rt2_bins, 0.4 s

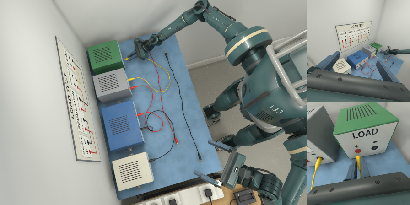R 474 -604 56, 82 -15 -56, -16 -99 3, 11. L 425 100 496, 58 -75 -30, -81 -56 -18, 110. Base. Camera 560 69 1291, -7 -27 -96, -90 43 -5

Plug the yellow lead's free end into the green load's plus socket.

0 130 126 128 129 130 126 255 128 128 128 128 128 128 0 128 128 128
